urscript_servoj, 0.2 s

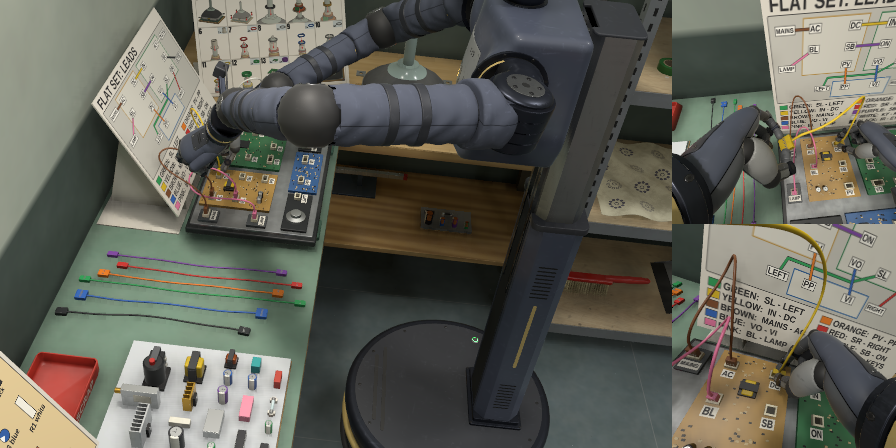R joints 45 36 -70 87 25 -47 78, 609 -128 827, 7 33 -94, 99 -16 2, 0, tips 15 37 124, 19 54 125, 7 45 63, -10 43 56, -22 42 51. L joints 99 25 -123 91 -108 35 -74, 595 26 957, -15 -52 -84, -93 -21 29, 8, tips 18 -32 106, 17 -65 107, 6 -45 62, -10 -43 56, -22 -42 51. Torso joints 755. Base. Camera 308 1279 1899, 1 -76 -65, -99 -8 7
servoj([0.7914, 0.6257, -1.2139, 1.5218, 0.4351, -0.8290, 1.3570]) # right
rq_move(255) # right
set_thumb([0.015, 0.037, 0.124]) # right
set_index([0.019, 0.054, 0.125]) # right
set_middle([0.007, 0.045, 0.063]) # right
set_ring([-0.010, 0.043, 0.056]) # right
set_little([-0.022, 0.042, 0.051]) # right
servoj([1.7300, 0.4290, -2.1549, 1.5879, -1.8789, 0.6032, -1.2931]) # left
rq_move(234) # left
set_thumb([0.018, -0.032, 0.106]) # left
set_index([0.017, -0.065, 0.107]) # left
set_middle([0.006, -0.045, 0.062]) # left
set_ring([-0.010, -0.043, 0.056]) # left
set_little([-0.022, -0.042, 0.051]) # left
set_torso([0.755])
set_base([0.000, 0.000, 0.0000])

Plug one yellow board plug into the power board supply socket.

servoj([0.7894, 0.6213, -1.2169, 1.5125, 0.4352, -0.8256, 1.3551]) # right
rq_move(254) # right
set_thumb([0.015, 0.032, 0.124]) # right
set_index([0.016, 0.060, 0.124]) # right
set_middle([0.007, 0.043, 0.071]) # right
set_ring([-0.010, 0.042, 0.061]) # right
set_little([-0.021, 0.041, 0.055]) # right
servoj([1.7288, 0.4271, -2.1544, 1.5831, -1.8737, 0.6024, -1.2986]) # left
rq_move(255) # left
set_thumb([0.018, -0.037, 0.104]) # left
set_index([0.018, -0.060, 0.105]) # left
set_middle([0.006, -0.045, 0.063]) # left
set_ring([-0.011, -0.043, 0.056]) # left
set_base([0.000, 0.000, 0.0002])
